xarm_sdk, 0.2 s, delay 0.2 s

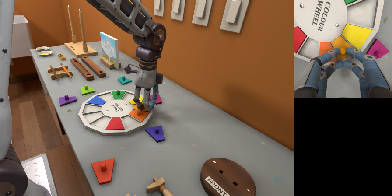R 774 82 833, 0 -1 -100, 88 48 0, 13, tips 18 -14 147, 18 15 147, -18 8 144, -18 -8 144. Camera 452 -352 1201, 51 68 -53, 82 -58 4
arm.set_servo_cartesian([774.1, 81.9, 833.4, -179.8, 0.3, 118.6])
arm.set_gripper_position(88)
arm.move_thumb(18.3, -14.2, 146.8)
arm.move_index(18.4, 14.8, 146.9)
arm.move_middle(-18.4, 7.7, 144.3)
arm.move_ring(-18.4, -8.0, 144.2)

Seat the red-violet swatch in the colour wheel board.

arm.set_servo_cartesian([792.2, 88.4, 857.1, -179.9, 0.3, 116.9])
arm.set_gripper_position(175)
arm.move_thumb(18.3, -20.8, 146.8)
arm.move_index(18.4, 21.0, 146.9)
arm.move_middle(-18.4, 19.6, 146.3)
arm.move_ring(-18.4, -19.3, 146.3)
